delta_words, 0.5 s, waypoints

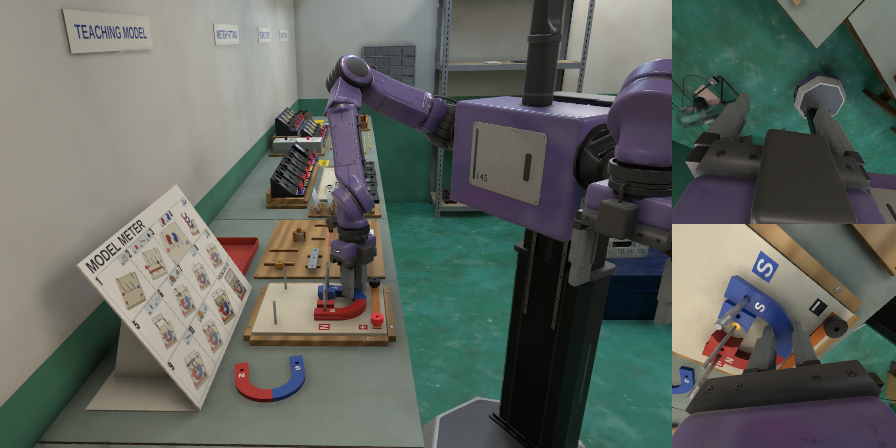R 29 523 976, 0 100 0, 74 0 67, 26. L 323 282 508, 0 100 0, -49 0 87, 94. Base. Camera 558, -1 35 94, 100 2 0

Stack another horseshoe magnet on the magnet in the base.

R down 1 open 15 L right 0 B500500500
